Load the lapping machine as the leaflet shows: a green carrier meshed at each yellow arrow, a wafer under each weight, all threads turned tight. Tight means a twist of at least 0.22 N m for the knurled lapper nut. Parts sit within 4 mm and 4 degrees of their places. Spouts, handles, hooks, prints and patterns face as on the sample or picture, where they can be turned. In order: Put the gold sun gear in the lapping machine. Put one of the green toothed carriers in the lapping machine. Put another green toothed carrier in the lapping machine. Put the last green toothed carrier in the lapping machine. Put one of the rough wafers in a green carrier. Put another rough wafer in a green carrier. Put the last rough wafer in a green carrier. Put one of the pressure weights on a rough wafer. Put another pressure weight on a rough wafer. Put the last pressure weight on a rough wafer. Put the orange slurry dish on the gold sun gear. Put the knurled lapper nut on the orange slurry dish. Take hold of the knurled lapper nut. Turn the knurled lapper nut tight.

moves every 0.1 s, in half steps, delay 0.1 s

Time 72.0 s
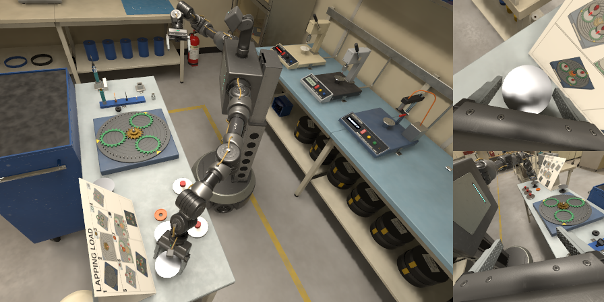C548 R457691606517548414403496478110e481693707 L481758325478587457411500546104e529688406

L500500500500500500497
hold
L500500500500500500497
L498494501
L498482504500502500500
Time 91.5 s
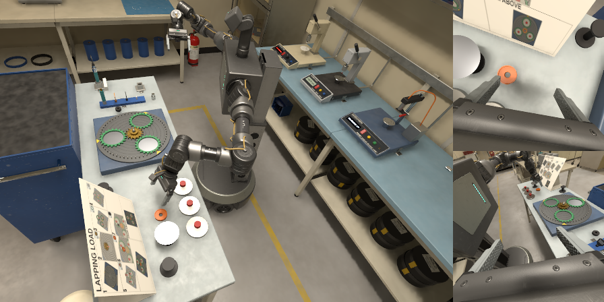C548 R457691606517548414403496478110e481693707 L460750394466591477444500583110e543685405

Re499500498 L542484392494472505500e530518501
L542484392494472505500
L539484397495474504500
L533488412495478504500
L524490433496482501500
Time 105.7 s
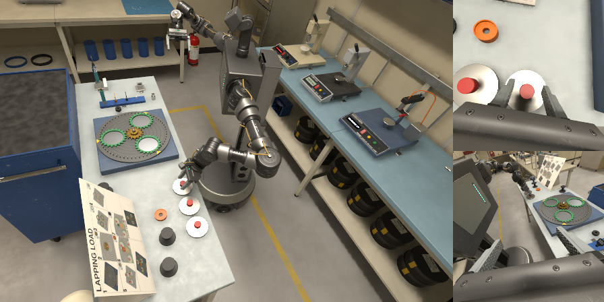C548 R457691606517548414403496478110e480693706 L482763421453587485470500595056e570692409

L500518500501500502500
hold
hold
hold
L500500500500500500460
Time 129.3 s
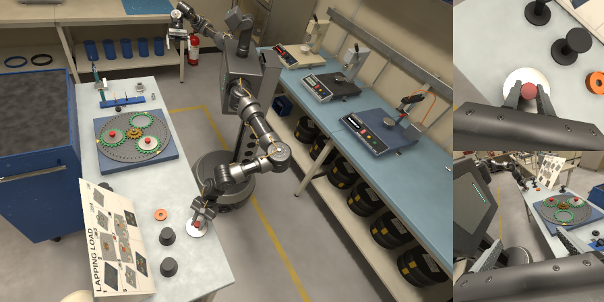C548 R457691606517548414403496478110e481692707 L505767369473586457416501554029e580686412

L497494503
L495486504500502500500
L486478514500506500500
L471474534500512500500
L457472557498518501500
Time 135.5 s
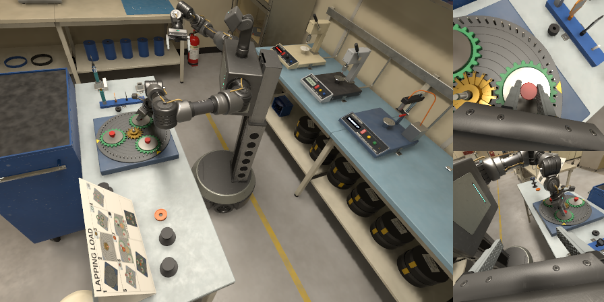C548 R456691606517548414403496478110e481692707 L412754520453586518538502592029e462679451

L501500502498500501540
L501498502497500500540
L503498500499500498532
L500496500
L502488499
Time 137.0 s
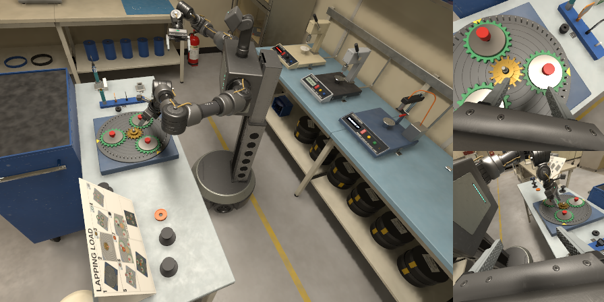C548 R457691606517548414403496478110e481692707 L424743502452586515532502595074e475671435

L555496391502478499500
L552500388502476499500
L548504386500474497500
L544508385499470498500
L540512383500468500500
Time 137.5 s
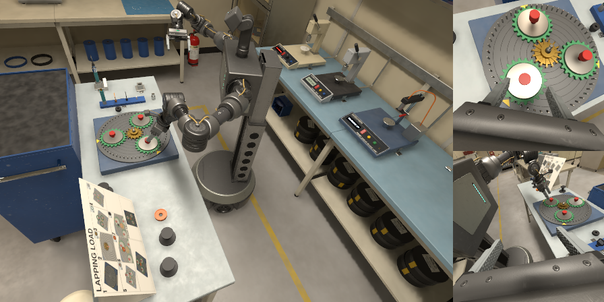C548 R457691606517548414403496478110e481693707 L437742475450586506515501599074e498674417

L534518382500468500500
L529522379500468500500
L525524380500468500500
L522526380500468500500
L520526381500466500500
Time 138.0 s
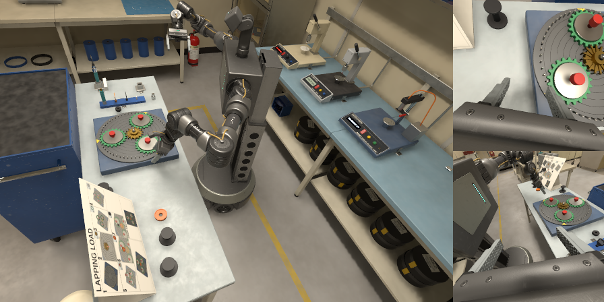C548 R457691606517548414403496478110e481693707 L446747445450586493487501599074e522681407

L520528381500466500500
L523526381500466500500
L525524380500466500500
L530520383500468500500
L534518382498466501500
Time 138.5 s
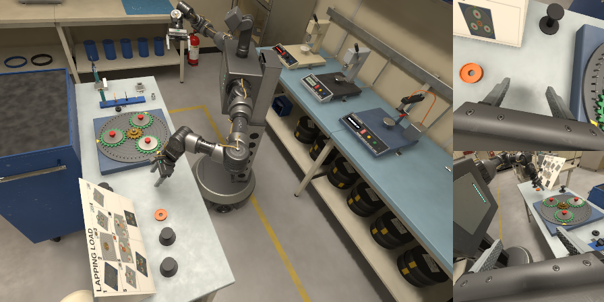C548 R457691606517548414403496478110e481693707 L451753416454587480459500591074e538685405

L538514387498468501500
L539510391500470500500
L538506408500474500500
L530504430498480501500
L521502459498488501500
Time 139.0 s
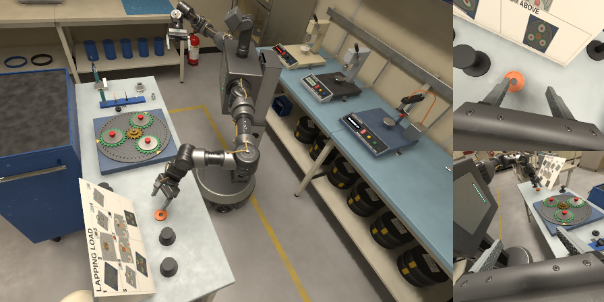C548 R457691606517548414403496478110e481693707 L460757388461587469437500578074e547686405

L510500481500494500500
hold
hold
L500500500
L500500500
hold
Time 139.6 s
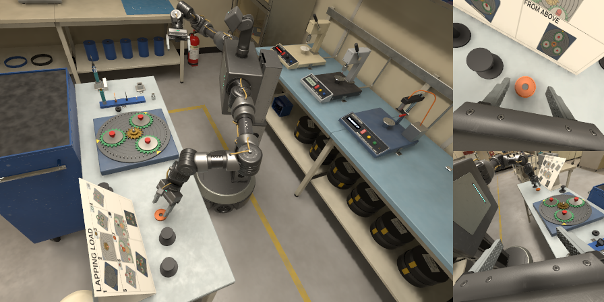C548 R457691606517548414403496478110e481693707 L463757382463587466433500574074e549686405

hold
hold
L498500501
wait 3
L500512500
L499524498
L499540498
L496546498
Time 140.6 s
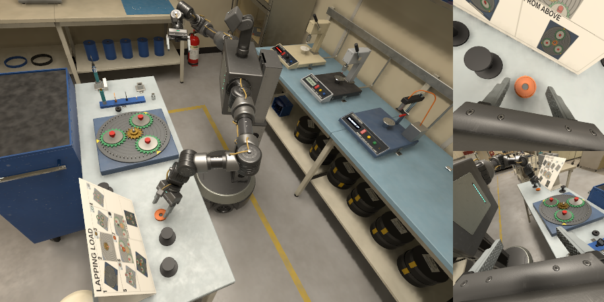C548 R457691606517548414403496478110e481693707 L463759382463587466433500574074e548686405

L499548498
L499538498
L500524500
L500512500
hold
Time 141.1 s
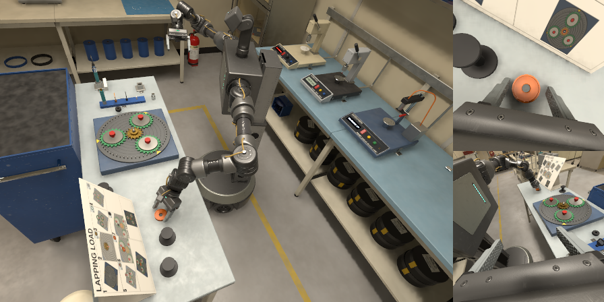C548 R457691606517548414403496478110e481693707 L462769382463587466433500574074e546687405

hold
hold
L500500500500500500460
L500500500500500500460
L501500502500500500460
L501500502500500500460
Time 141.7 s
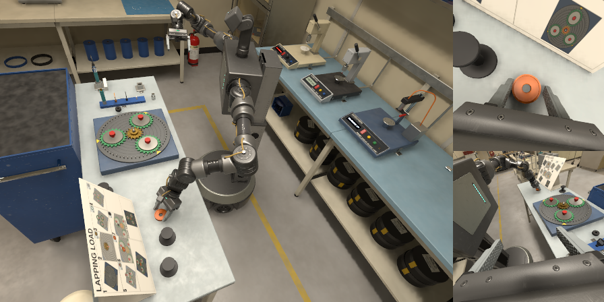C548 R457691606517548414403496478110e481693707 L462770382463587466433500574056e546687405

L500500500500500500490
L500500500500500500490
L498494501500500500490
L498486504
L492478515500504500500
L483478535500510500500
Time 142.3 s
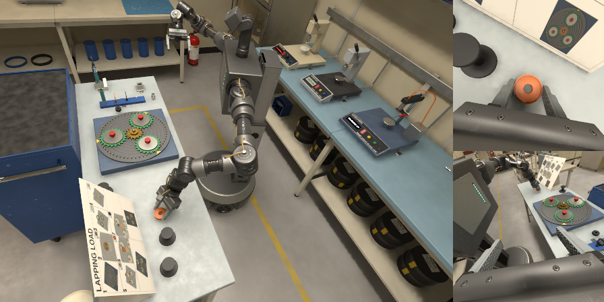C548 R457691606517548414403496478110e481693707 L462768383463587466433500574055e546687405

L471476558500516500500
L463476578500520500500
L455472590500524500500
L452470598500528500500
L449468601500530500500
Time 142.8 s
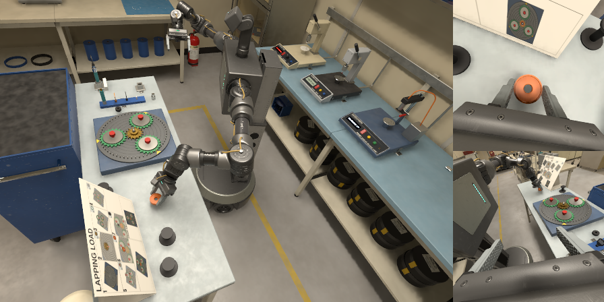C548 R457691606517548414403496478110e481693707 L454762400458586472445500584055e542686405

L450468602500530500500
L450464605500528500500
L451462604500528500500e431486508
L451460601502528499500
L452456598500528500500
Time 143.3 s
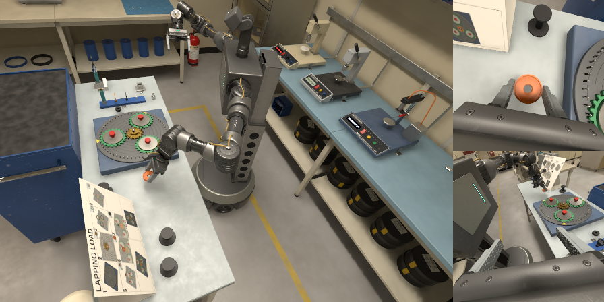C548 R457691606517548414403496478110e481693707 L441753425452586484468500595055e528685406

L455454598500526500500
L455452598500526500500
L453456600500526500500
L451466604500526500500e419474534
L450478605500526500500e418474540
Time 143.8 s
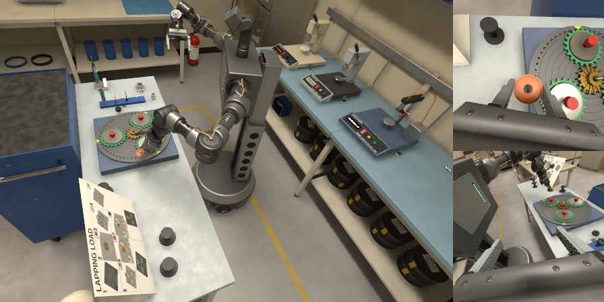C548 R457691606517548414403496478110e481692707 L430742450450586495490501600055e509680411

L448488606502526499500
L449494608502524499500
L449496608500522500500
L454498601500520500500
L456500594501518502500
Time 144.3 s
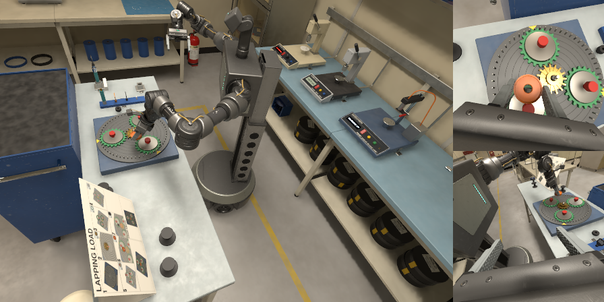C548 R457691606517548414403496478110e480693707 L417740476450587505511500599055e488676423

L463502581501516502500
L470506564501512502500
L479510544500508500500
L490516519
L498516504
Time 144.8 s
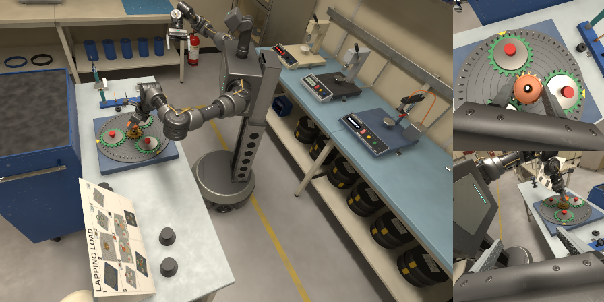C548 R457691606517548414403496478110e480693707 L409742493451587511522500598055e475677434

L502510499
L502504499
hold
hold
hold
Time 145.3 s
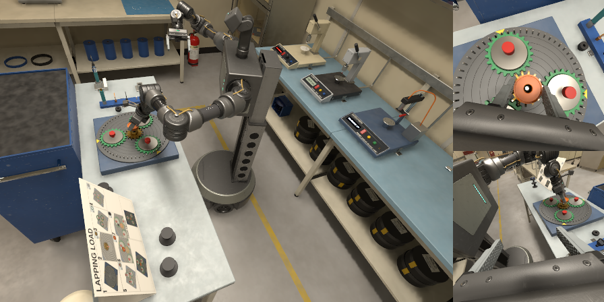C548 R457691606517548414403496478110e480693707 L409744493451587511522500598055e475678435

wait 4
L502498499
hold
hold
hold
L499508498
L499514498
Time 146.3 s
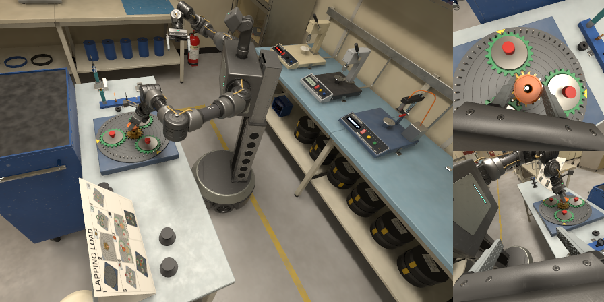C548 R457691606517548414403496478110e480693707 L409743493451587511522500598055e475678434

L500520497
L502522499
L502524499
L500522500
L500520500
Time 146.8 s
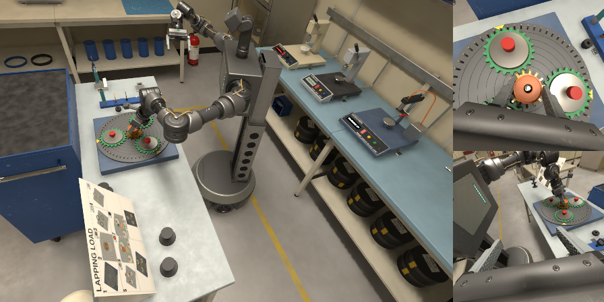C548 R457691606517548414403496478110e480693707 L409748493451587511522500598055e475681434

L500516500
L500510500
Le500496500
hold
hold
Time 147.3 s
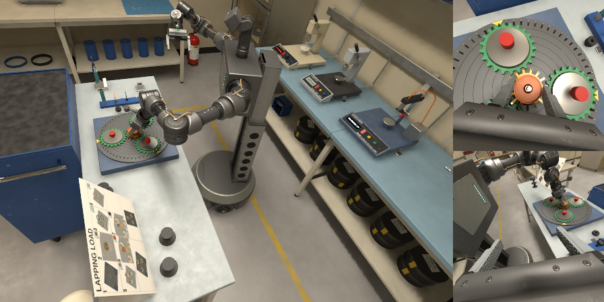C548 R457691606517548414403496478110e481693707 L409752493451587511522500598055e475683434

hold
hold
L500502500500500500513
hold
hold
hold
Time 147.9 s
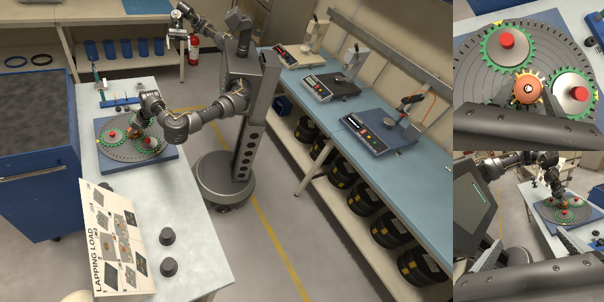C548 R457691606517548414403496478110e481692707 L409752493451587511522500598063e475683434

L500496500
L500486500
L498472501
L487458516500506500500
L471452534500512500500
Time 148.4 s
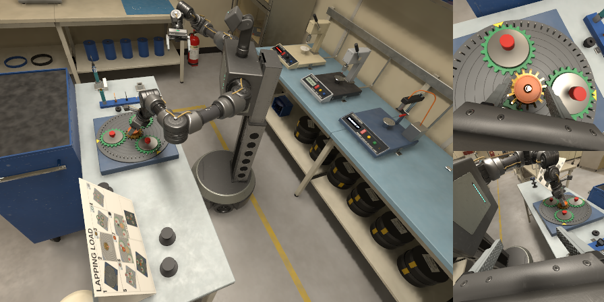C548 R457691606517548414403496478110e481692707 L409749493451587511522500598068e475681434

L452466561500518500500
L440482584500526500500
L433500598500530500500
L435510599500532500500
L436520601498532501500
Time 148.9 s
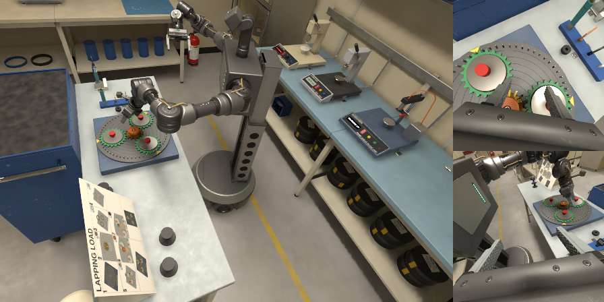C548 R457691606517548414403496478110e481692707 L397743508454587519538500592068e465678446

L439524598498532501500e452510592
L439530598501532502500e456514597
L439532598501530502500e461512603
L440536597501526502500e465518611
L444536592498524501500
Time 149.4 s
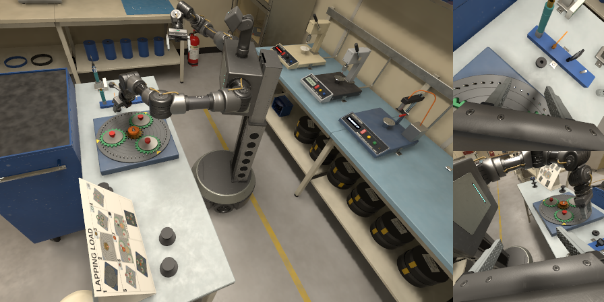C548 R457691606517548414403496478110e481693707 L382749533461587531562500579068e453681470

L455532574500520500500
L467528557500516500500
L479516534501508502500
L490508516500504503500
L497502503
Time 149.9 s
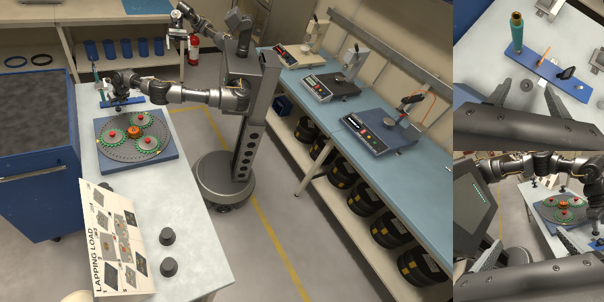C548 R456691606517548414403496478110e481693707 L371756550466587537573500568068e449685495

hold
hold
hold
L498510501502500499480
L497522500
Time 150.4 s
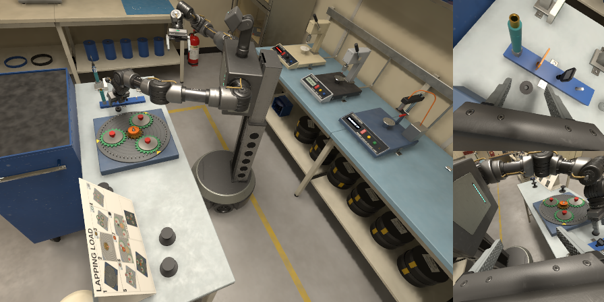C548 R457691606517548414403496478110e481693707 L371756551466587537574501567068e449685496

L497540500
L497548500
L498548501
L500540500
L502524499
